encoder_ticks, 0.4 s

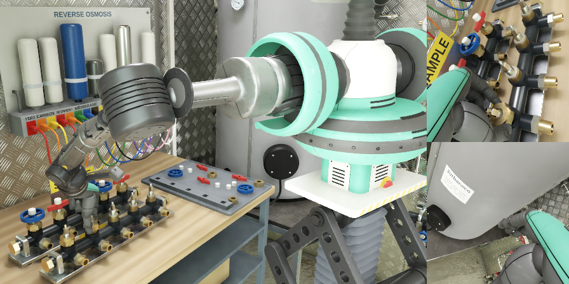R joints 66 118 -15 137 106 -94 58, 264 -355 486, -1 0 -100, 88 -48 -1, 96, tips 15 -12 123, 21 106 124, 4 106 125, -13 107 122, -28 104 102. L joints 60 98 -91 96 131 -31 -65, 365 489 86, 0 1 -100, -85 53 1, 15, tips 15 -26 124, 15 -66 125, 7 -45 62, -10 -43 55, -22 -42 50. Torso joints 335. Base. Camera -505 753 597, 77 -56 -32, -58 -81 1
2800,3388,1875,3606,3252,977,2709,96,15,-12,123,21,106,124,4,106,125,-13,107,122,-28,104,102,2734,3163,1008,3140,3538,1694,1314,15,15,-26,124,15,-66,125,7,-45,62,-10,-43,55,-22,-42,50,335,0,0,2048

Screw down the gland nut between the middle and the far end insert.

2801,3389,1874,3605,3251,978,2708,96,15,-12,123,21,106,124,4,106,125,-13,107,122,-28,104,102,2781,2983,1038,2868,3576,1235,793,0,16,-43,119,18,-46,118,7,-45,62,-10,-42,56,-22,-42,50,335,0,0,2048
